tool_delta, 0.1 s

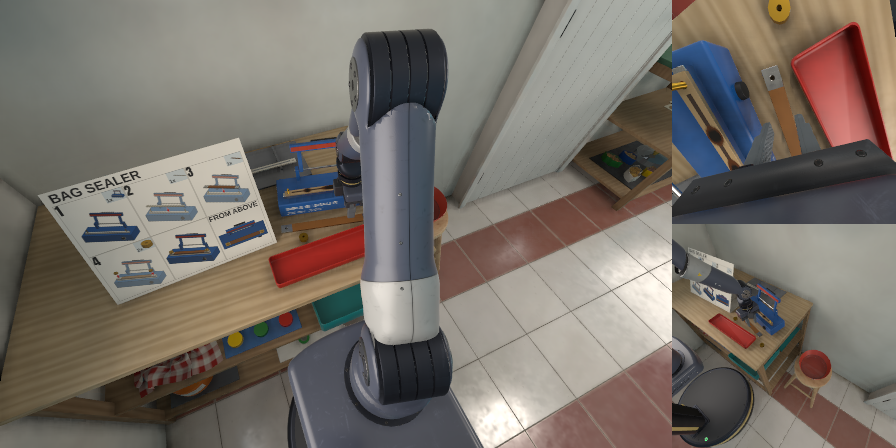R 39 666 532, 0 100 0, 18 0 -98, 33. Base. Head -22 54. Camera 724, 0 81 58, 100 0 0

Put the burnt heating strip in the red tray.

R498495456 B500500500
